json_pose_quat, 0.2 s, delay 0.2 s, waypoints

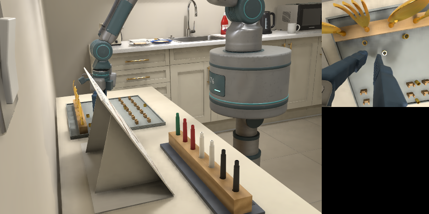R 662 -7 51, 10 -4 -99, -44 -90 -1, 22. Base. Camera 785 1216 444, -28 -91 -30, -95 30 -4
{"arm": {"position": [0.662, -0.007, 0.051], "rotation": [0.007, 0.973, -0.226, 0.051], "gripper": 0.022}, "base": [0.000, 0.000, 0.000]}

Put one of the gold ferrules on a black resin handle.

{"arm": {"position": [0.643, -0.031, 0.054], "rotation": [0.013, 0.933, -0.360, 0.016], "gripper": 0.019}}
